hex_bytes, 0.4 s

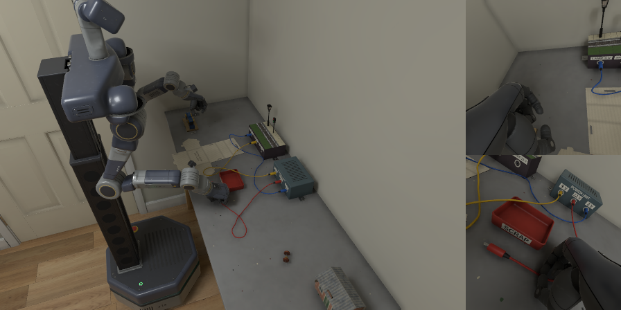R -71 1024 905, -4 99 13, 95 0 31, 0, tips 18 38 106, 19 51 108, 7 44 72, -10 40 63, -21 39 57. L -172 882 1340, 15 96 -22, -59 -9 -80, 10, tips 18 -29 106, 18 -65 107, 7 -43 75, -10 -40 66, -21 -39 60. Base. Camera 1020, -1 65 76, 100 1 0

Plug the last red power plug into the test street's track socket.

64E81E79B800800800FFF8008008008008008008028037C78018007D18068037E1800800800800800800E58800800800800800800800800800800800800800800800800800800
